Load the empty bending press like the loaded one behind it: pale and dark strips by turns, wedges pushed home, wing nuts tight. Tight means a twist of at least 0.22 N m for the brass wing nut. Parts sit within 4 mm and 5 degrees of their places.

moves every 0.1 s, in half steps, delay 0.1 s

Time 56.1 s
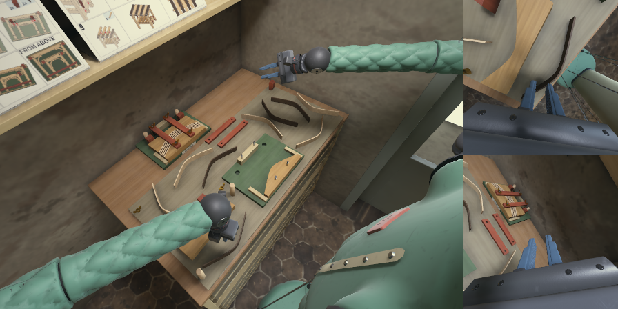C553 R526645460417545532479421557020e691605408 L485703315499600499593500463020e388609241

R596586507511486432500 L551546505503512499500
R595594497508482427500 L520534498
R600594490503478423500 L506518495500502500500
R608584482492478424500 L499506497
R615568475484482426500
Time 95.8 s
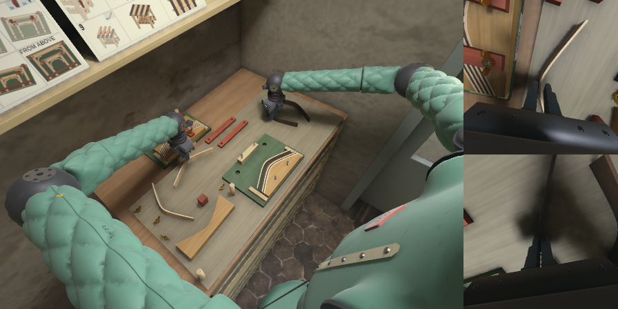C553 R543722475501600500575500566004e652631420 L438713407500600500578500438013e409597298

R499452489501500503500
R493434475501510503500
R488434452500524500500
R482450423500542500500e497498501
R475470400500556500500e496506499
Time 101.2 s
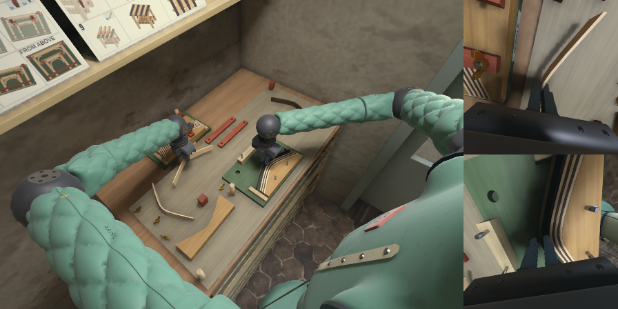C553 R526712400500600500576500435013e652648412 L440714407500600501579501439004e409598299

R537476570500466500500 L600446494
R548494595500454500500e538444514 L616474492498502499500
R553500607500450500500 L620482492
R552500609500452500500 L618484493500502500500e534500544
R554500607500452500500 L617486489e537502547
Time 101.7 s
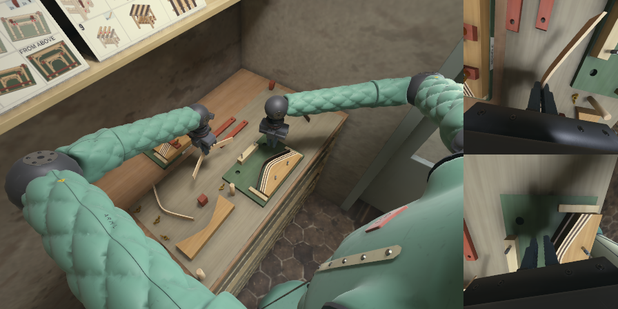C553 R536706419500600500592500461013e661635415 L466702406500600500578500438004e412590305

R554496607502450501500 L619482489500502500500e543500551
R552496607502450501500 L618482491e546506552
R553498605500452500500 L618482491500502500500e550510554
R554500609501452498500 L621484490e554512555
R552498609502452501500 L616492492500502500500e558512556
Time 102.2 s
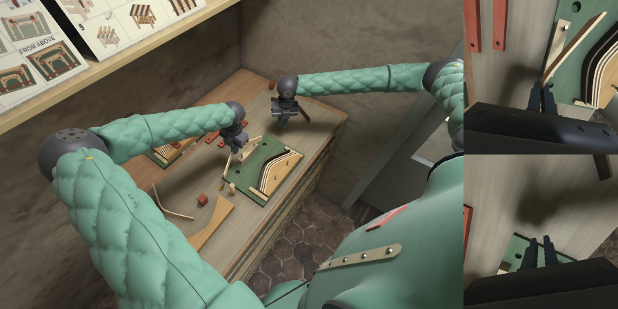C553 R551707448500600499600500505013e670624415 L497699403500600500577500437004e422589316

R554498607502452501500 L609508492497502501500e566522558
R554498607502452501500 L585528491495502503500e563536551
R552496607502452501500 L544542493492500504500e551542537
R551498604501452498500 L514542494e531538520
R551498604503450499500 L499526496
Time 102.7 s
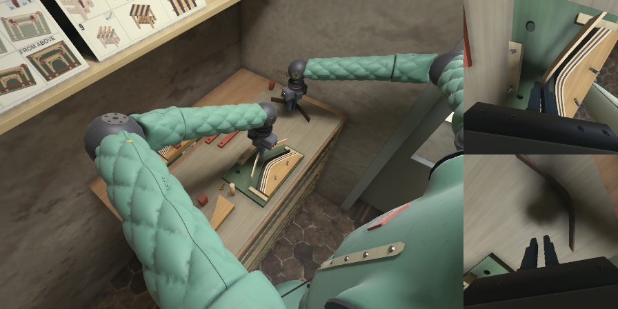C553 R566707478500600499588501547013e672618416 L521703402497600497577500436004e436593328

R541504584502458501500 L497508495
R527520553502476501500
R512528521503490499500 L503496497
R505520506
R502506501
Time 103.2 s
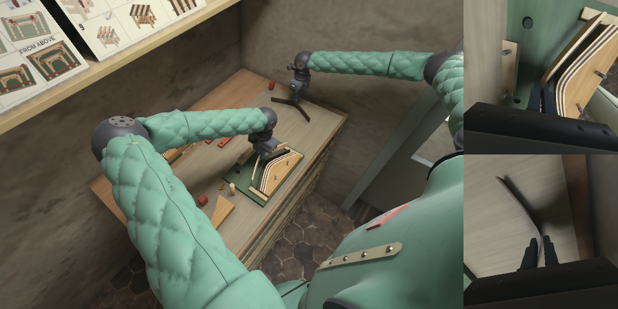C553 R575712497500600500571500571013e669620418 L522707402497600496577500436004e437595329

hold
R499496496
hold
hold
hold
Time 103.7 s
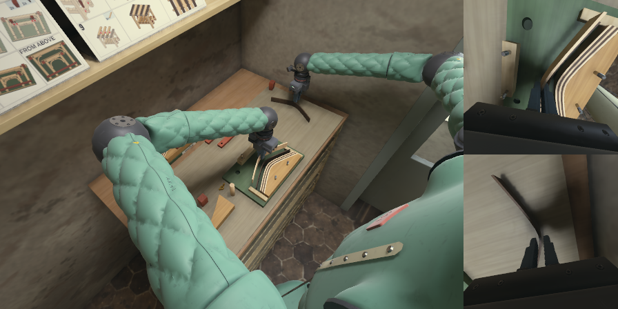C553 R575713497500600500571500571013e668620418 L522707402497600496577500436004e437595329

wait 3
R499506497499500502507 L501514496497500501500
R497516497 L501530496497500503500
R497522495 L503538499
R499522497 L504532501502500501500
R501522498 L505524497506500495500
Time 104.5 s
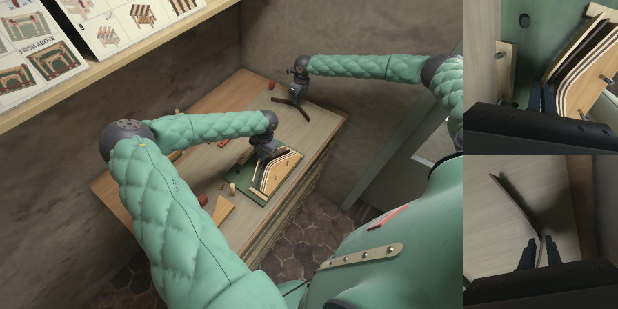C553 R575717497499600500571500571020e667622417 L522713402496600495577500436004e440599330

R499522496 L507516490509500492500
R499514496 L511508485
R501506496 L514502481e509508505
L515498486502500501500
L509498490
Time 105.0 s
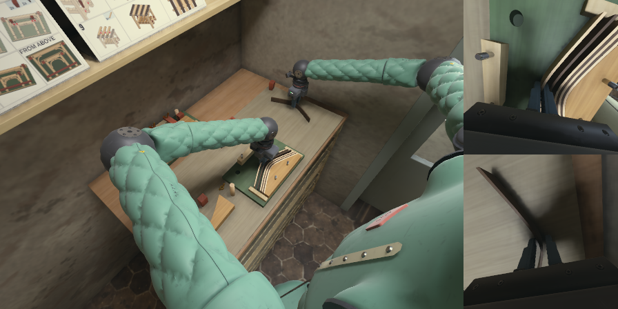C553 R575722497500600500571500571020e666625417 L524717400500600499577499436004e438603329

hold
hold
L496498501
L492498504
L493498502
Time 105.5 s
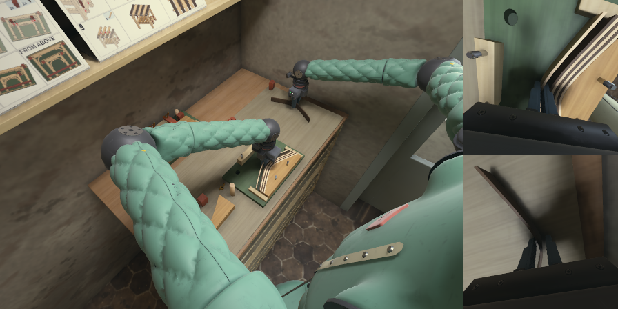C553 R575722497500600500571500571020e666625417 L525718399500600500577500436004e439602329

hold
hold
R501496498500500500480 L501498496500500500510
L501498496500500500509
hold
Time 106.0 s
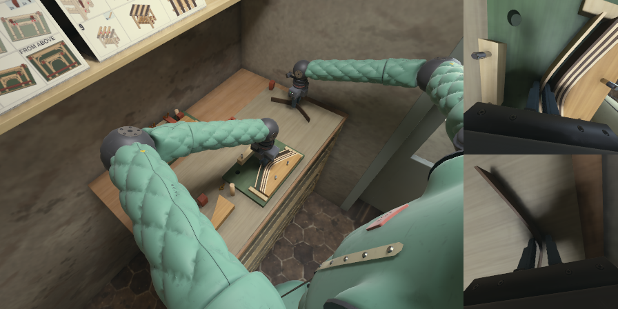C553 R575722497500600500571501571014e666625417 L525718400500600500577500436014e438602328

L499496497
R499490496 L499492497
R499466496 L499472497
R497438491 L499450496
R484418470501496498500e502476507 L488440490500498500500e490470497
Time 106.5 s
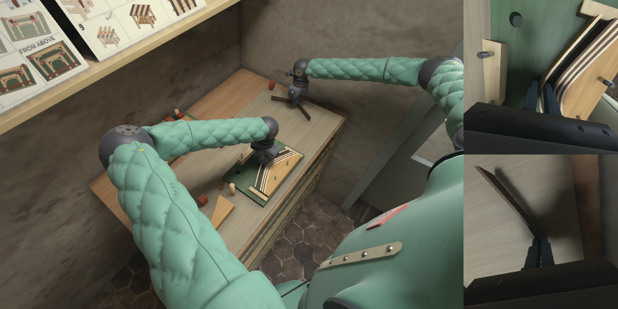C553 R575718497500600500571500571004e667624417 L524714400500600500577500436013e438601328

R471418445501488498500e502476507 L472446481500492500500
R460438427500468500500e501486504 L437464468502474501500
R454468414498448499500 L407488450500456500500
R445482401498440499500 L386500441500448500500e425500426
R441486393498442499500 L383502440500448500500e430502423
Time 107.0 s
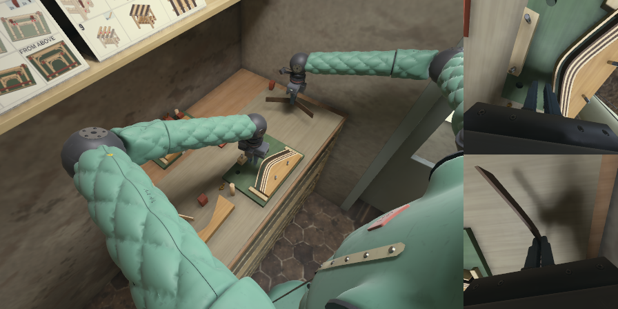C553 R565704480500600500548500588004e671617417 L509706392500600500590500455013e426594320

R442488392500446500500 L387500439500450500500e436500423
R442488390500446500500 L387500439500450500500e438502418
R443488388500446500500 L387500439499450502500e441504414
R442486390498446499500 L387502439499450502500e444504411
R439488387498444499500 L385500439500450500500e450504411
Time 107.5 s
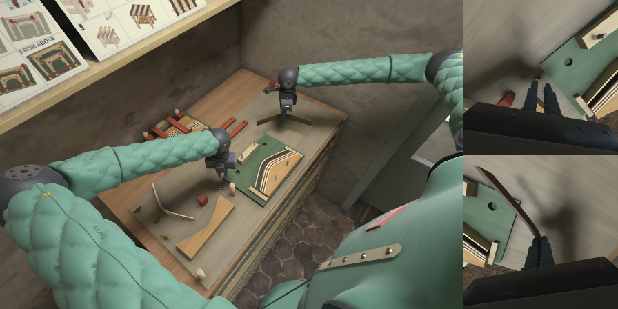C553 R549701452500600501499499600004e669618418 L478706377499600500600501501013e406591296

R440486391500446500500 L386500441500452500500e455502410
R439488388499446502500 L383500438500450500500e459500410
R441490389498446499500 L386502437500450500500e464504409
R441486389498446499500 L387500439500450500500e469500413
R442488390500446500500 L385502439500448500500e473504412
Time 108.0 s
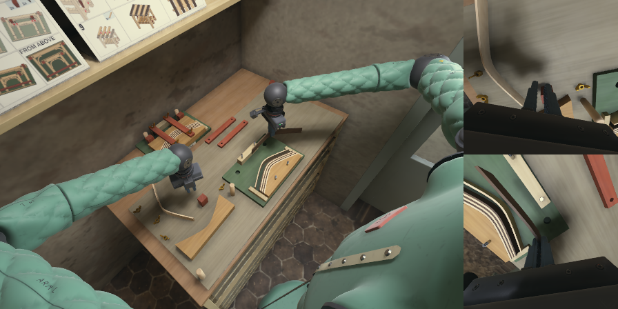C553 R533699423501600500451500587004e659624421 L448707362500600500589500545013e393590269

R450500400497450501500 L386500441500448500500e478506416
R456514419495458503500 L396502444500452500500e485508428
R471534447494474505500 L423516459499466502500e492512458
R488546473494490506500 L457530476499484502500e498520485
R497538489 L484526491e503522505
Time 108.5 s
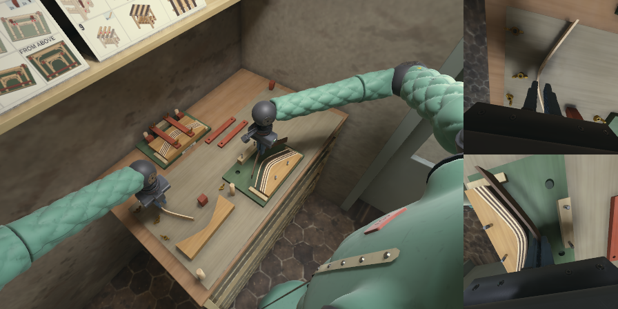C553 R521703403499600497424501565004e647631422 L422710350500600500565500576013e386590247

R503518499 L497512497500498500500e504514514
L502502501
hold
hold
hold
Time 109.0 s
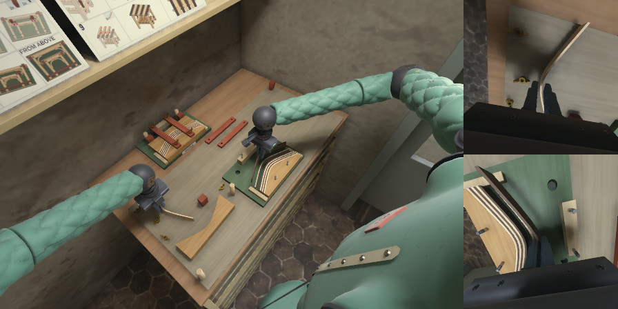C553 R521707402497600496423501564004e647633421 L421713349500600500564500577013e387592246

hold
hold
hold
hold
hold
hold
R501498498
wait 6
R501514496 L503508497500500500507
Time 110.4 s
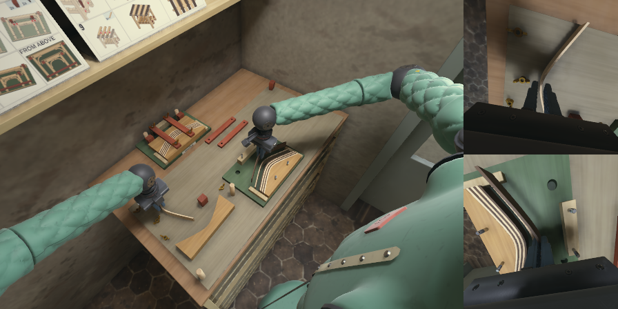C553 R521707403497600496423501564004e647633421 L421713349500600500564500577013e387592246

R503532497497500501500 L507518498
R504540499 L505524497
R505534504500502500500 L503524499502500501500
R505524497506500495500 L501524498
R509516490511500493500 L501522498
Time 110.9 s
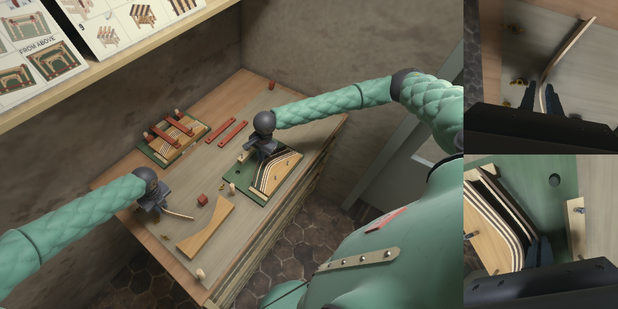C553 R522715403497600494424501565004e647636420 L421718349500600500564500577020e387595247

R513508485 L499516497
R516502482 L501508496
R515498486
hold
R503498497
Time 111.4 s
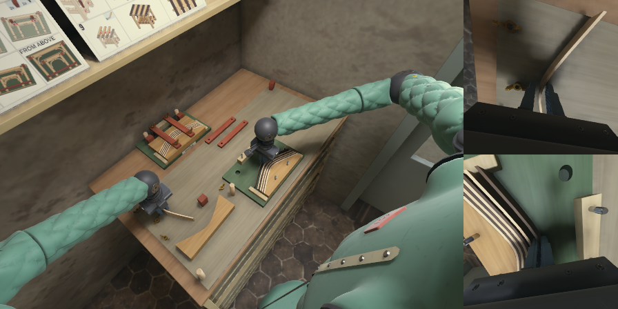C553 R525718400500600499424500565004e647637419 L421722349500600500564500577020e388598248

hold
R496498501
R493498502
L501498498
R498498499
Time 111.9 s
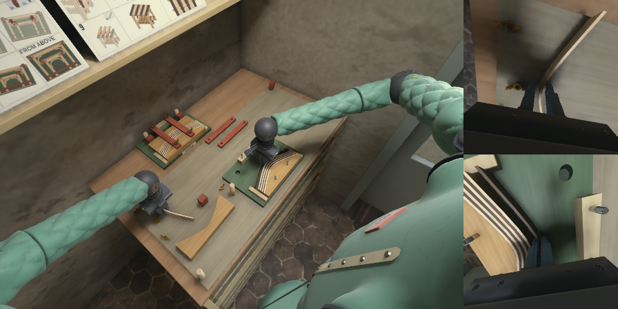C553 R524718400500600499424501565004e647637419 L421722349500600500564500577020e388598248

hold
hold
R501498498500500500510 L501498498500500500480
R501498498500500500509
hold
hold
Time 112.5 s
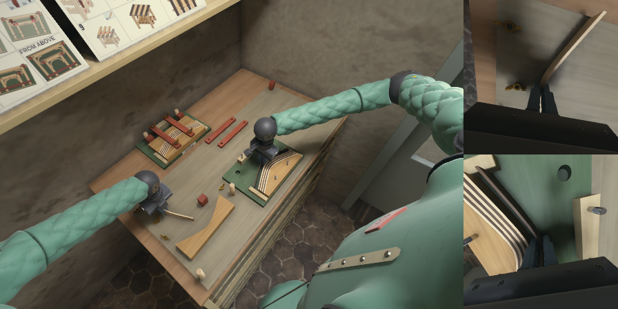C553 R524718401500600499424501565014e647637419 L421722350500600500564500577004e388598248

R501492498 L501492496
R501472498 L504466499e500486508
R503450497 L511438504500502500500e498470508
R514436496 L533424515498508499500e501468523
R532436498502500501500 L556426528498518499500e506472542
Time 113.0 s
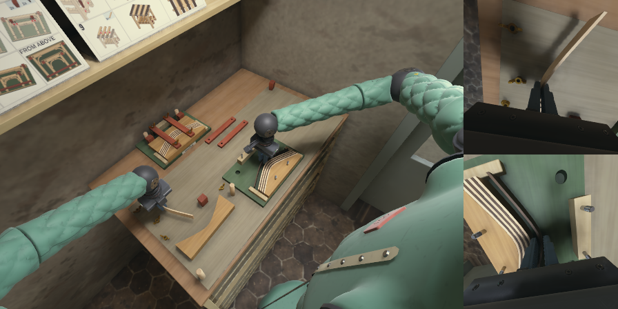C553 R524711401500600499424501565013e647636420 L423714350500600500565500576004e387594248

R571452499502498501500 L582444545500536500500e514482569
R609474499500496500500 L597468551500552500500e521496586
R628484498 L607480559500556500500e529504601
R635484498500498500500 L612480563500554500500e535500609
R631486495500496500500 L611482560500550500500e539500609
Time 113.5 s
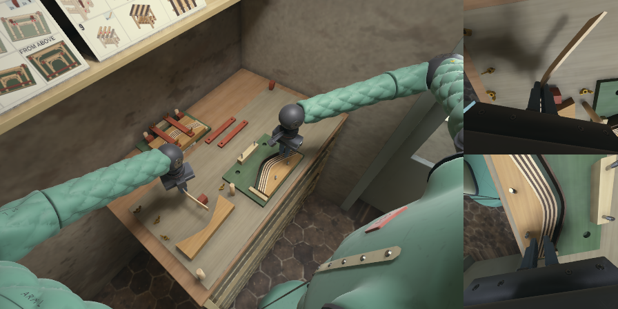C553 R548702400500600500423500563013e668622417 L447704363500600500589500546004e391588264

R627484496 L613482561500552500500e545506609
R598490495 L610484558501550498500e548508601
R568494496 L608482557501550498500e555508603
R537500495 L609486560500552500500e561506605
L609484561502552501500e566508603
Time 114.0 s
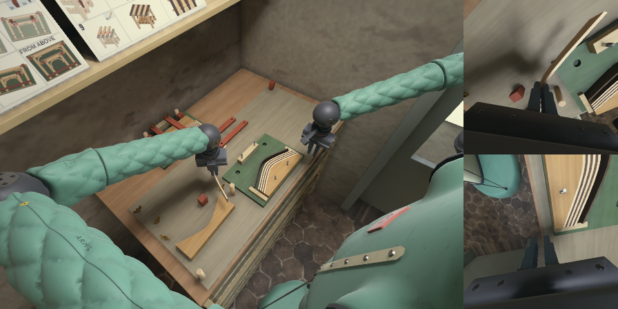C553 R575700400500600500422500562013e693603407 L477699379500600499600500500004e402588290

R499498497500498500500 L611482560503550499500e571504600
L615480561501552498500
L614480559500552500500
L607488554500552500500e582514586
L592506548499546502500e580518578
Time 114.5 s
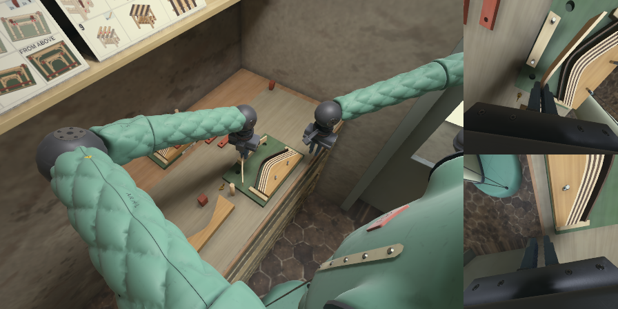C553 R576701400499600500421500562013e694602406 L507696396500600499589500454004e421588315

L576526539497536501500e579532569
L544546520495518503500
L517552507494506505500
L503540499
L499518496
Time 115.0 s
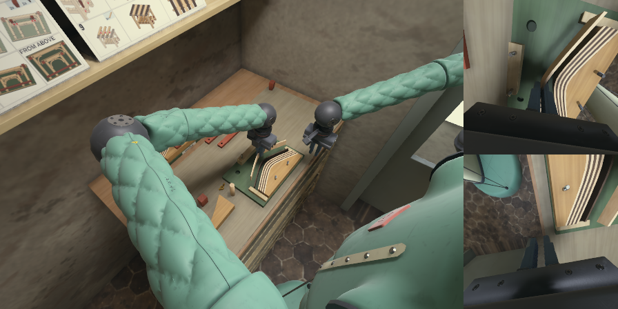C553 R575701400499600500421500562013e694603407 L520706403497600495576499436004e437594329

L499502496
hold
hold
hold
hold
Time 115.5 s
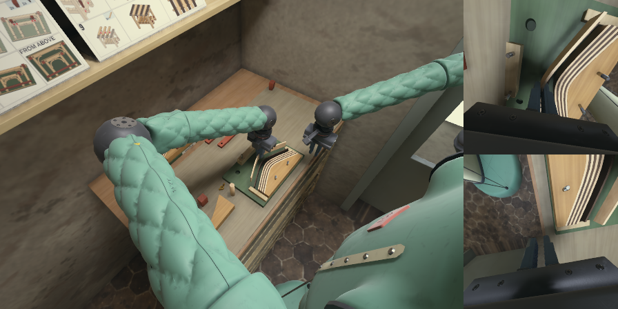C553 R575700399499600500421500562013e694602407 L521707403497600495577500436004e438596329

hold
hold
R497496495 L497498497
hold
hold
R501498498 L501496496
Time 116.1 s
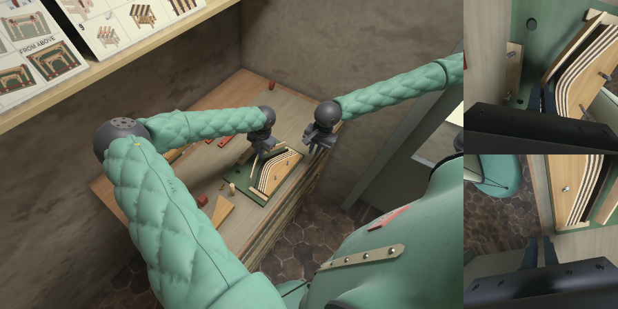C553 R575700399499600500421500562013e694603407 L520708403497600495577500436004e438596329

hold
hold
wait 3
L501514496
L501530496500498500500
L503536499e522534511
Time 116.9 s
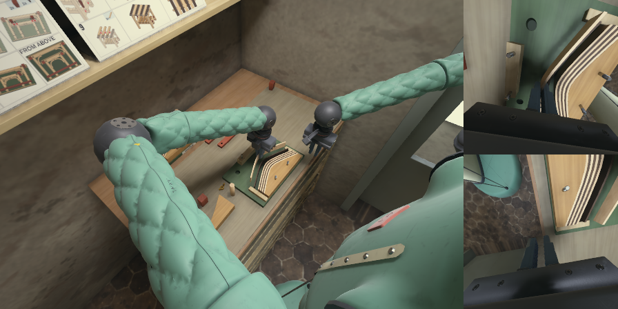C553 R575701399499600500421500562013e694603407 L520709403497600495577500436004e438597329

L504530501e522530511
L508524496506500495500e508528500
L507516490509500492500e496522492
L511508487508500494500
L514502483
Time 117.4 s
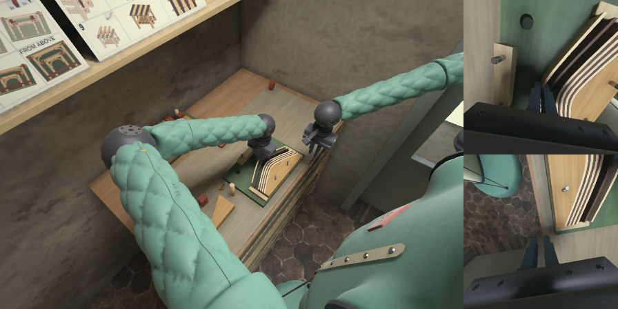C553 R575701400499600500421500562013e693603407 L522717403499600498577499436004e439602329

L512498487
L507498492
L504498495
hold
L496496499
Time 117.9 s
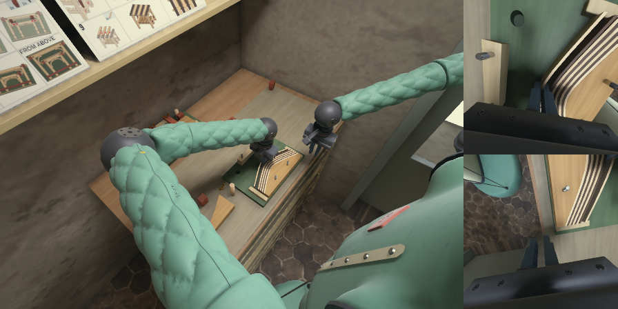C553 R575701400499600500421500562013e694603407 L524718401500600500577500436004e438603328

L493496502
L493498502
L498498499
hold
hold
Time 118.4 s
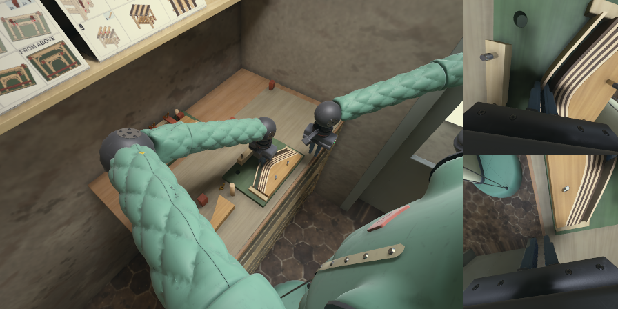C553 R575701399499600500421500562013e694603407 L523718401501600500577499436004e438603328

hold
R499498496500500500535 L499496497500500500510
L499496497500500500509
hold
R501496498
L501494496
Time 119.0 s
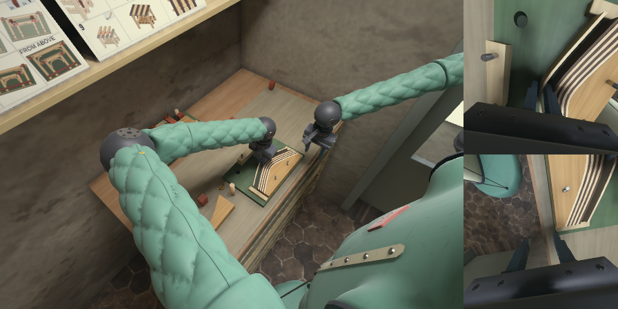C553 R575701399499600500421500562048e693603407 L523718402501600499577499436013e438603328

L501474496
L499450496
L492438487e490464499
L484442472e478460489
L462452442
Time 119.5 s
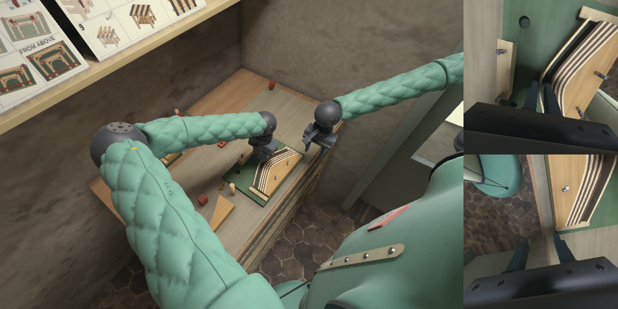C553 R575701400499600500421500562048e694603407 L522708400500600500577500436013e436598327

R494498494 L442470411
R472498476 L430478396e427478431
R444500457 L429480394e430474428
R416502440 L429480394e434472425
R397506428 L431480394
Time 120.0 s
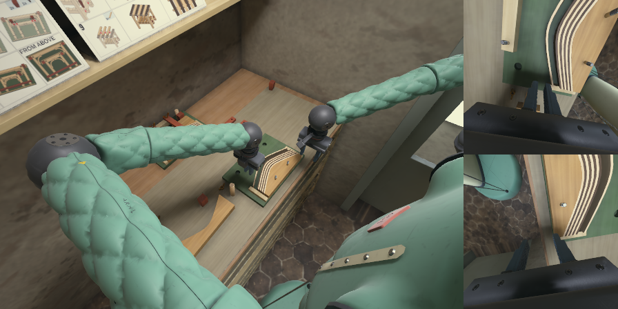C553 R567701394499600500421500562048e689608409 L506701377500600500577500436013e418588312

R391506422 L432480395
R391506420e371592531 L431480392499500502500e441478408
R390502422 L433478393e444474405
R389502419500500500500 L431478392e448476398
R392504418 L430478394e452474393
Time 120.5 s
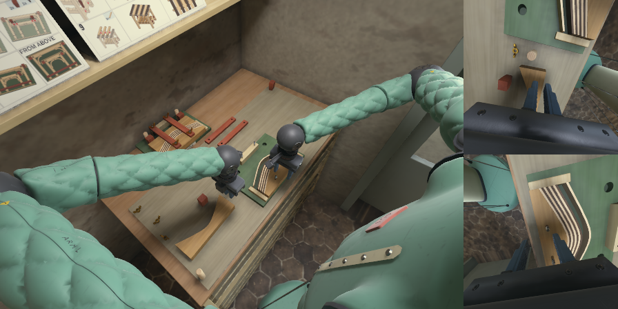C553 R538703375500600500421500562048e658632418 L487696350500600500577500436013e400581287

R392504422 L432480395e456474388
R392504424 L434480396e460476381
R390504422 L432480395e464478369
R392504422 L432480397e472478368
R391504420 L431480392e479480355
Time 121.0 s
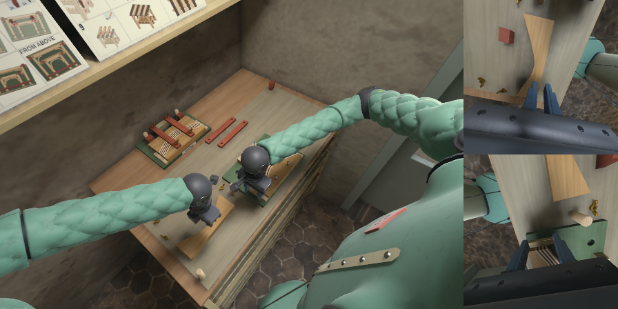C553 R509705355500600499421500562048e622651417 L468691323500600500577500436013e388574254

R389504419 L431478392498502499500e488478352
R392504422 L434480395e497482350
R396504425 L435480400e506488347
R403510430500500500500 L438482403499500502500
R430524449 L451482422e522522358
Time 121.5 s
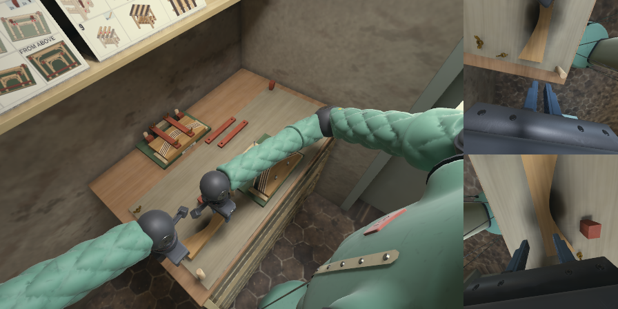C553 R479707334500600500421501562048e585662407 L449686295501600500576500435013e385569211

R463538472 L465486443e523540381
R488534492 L484492472e513528437
R499516502 L498496493e503508484
R503506503
hold
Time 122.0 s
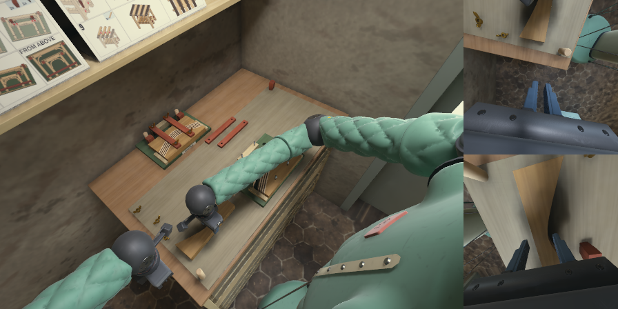C553 R471714329501600500421501562048e575666400 L442684285500600500576500435013e389574186

hold
hold
L503496497
hold
R506496502 L506496502
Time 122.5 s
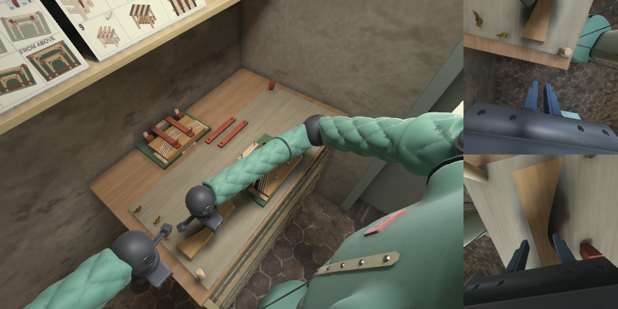C553 R470714328500600500421501562048e574666400 L442684285500600500576500435013e389574185

R507496504 L509496505
hold
R504498501
hold
hold
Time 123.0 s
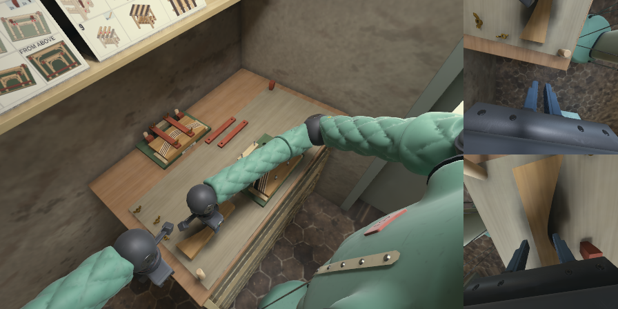C553 R471714329500600500421501562048e575666400 L443684286500600500576500435013e389574186

R503506499
R503516499502500501500
R503524499
R503526499
R502528501
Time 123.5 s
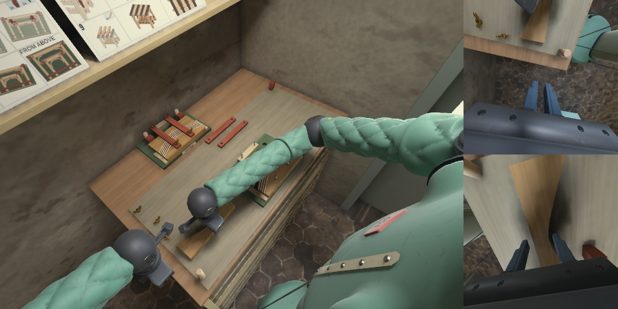C553 R471718329500600501421500562048e575667399 L443684285500600500576500435013e389574186

R502524501
R503516499
R503508499
hold
hold
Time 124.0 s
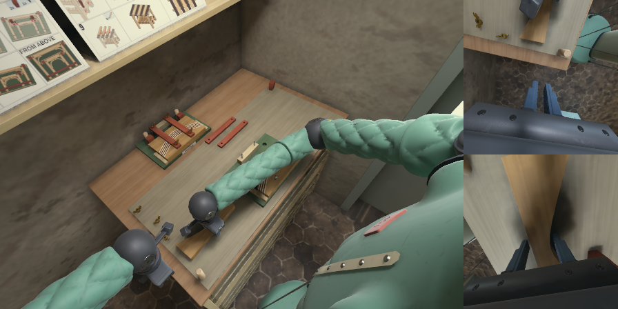C553 R471723329500600500421500562048e576669398 L443684285500600500576500435013e389574186

hold
R502496501499500502460 L504498499500500500525
R503496499500500500460
R504498499500500500460
R503498499500500500460
R502498501500500500490
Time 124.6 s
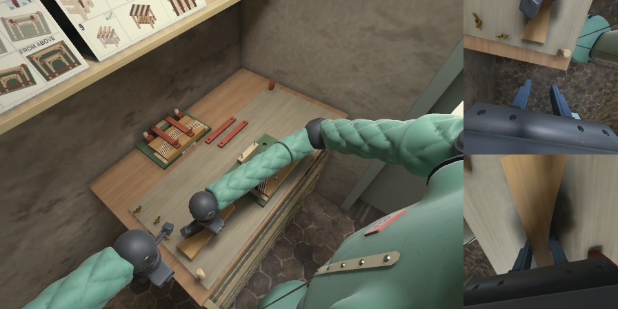C553 R471723329500600500421500562032e576669398 L443684285500600500576500435038e389574186

R502498501500500500490
R502480501500500500490 L516504503e496514513
R502450501 L544518507e490542531
R503414503e487488507 L574534513e484556558
R510386509499500502500e486464525 L596546515
R518392522499512502500 L591554516e483560593
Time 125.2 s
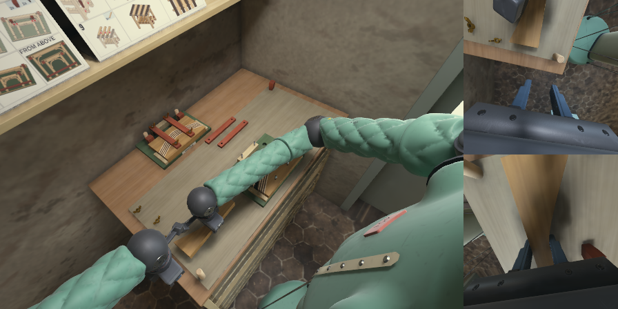C553 R471714329500600500421500562032e575667399 L451688287500600500576500435038e387581193

R524424537500530500500 L562552511e494558561
R529456543498550499500 L534544504e497542530
R527476540500564500500e536498513 L513524500e500518513
R532490546500572500500e539486523 L505508497e501504504
R533496554500574500500e551494518 L503500499
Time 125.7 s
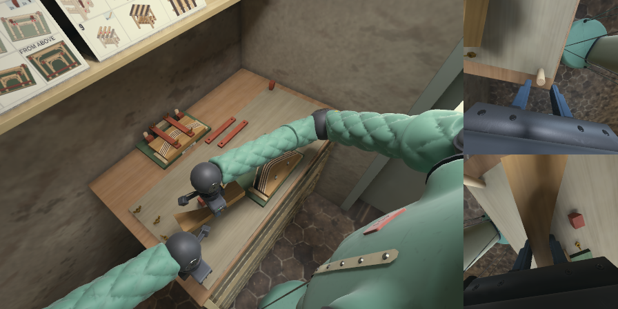C553 R476697338500600500447500585032e581663405 L465701289500600500576500435038e385593208

R539498563500576500500
R542498566500574500500
R540498565500572500500e563512501
R540498567500576500500e557486520
R540498565500576500500e554480521
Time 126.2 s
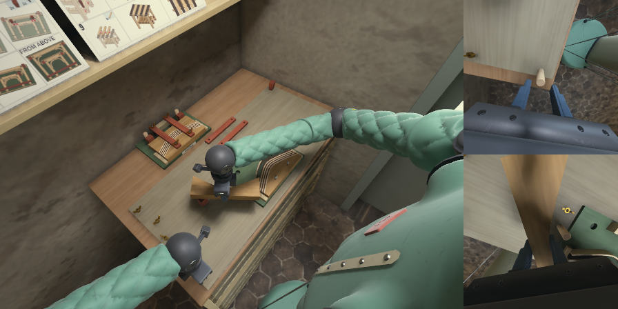C553 R486697354500600499512501599032e598664407 L465701289500600500576500435038e385593208

R539498563500574500500e556496507
R540498561500574500500e556508495
R541498563500574500500 L503498499
R542498566500574500500
R542498566500576500500
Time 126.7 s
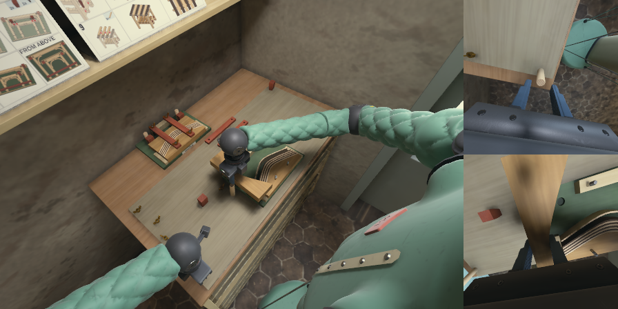C553 R496697371499600499573501568032e615663408 L464701289500600500576500435038e385593207

R540498565501576498500
R538498564501574498500
R538498564500574500500
R541498563502574501500e541506490
R541498563500576500500e537506489
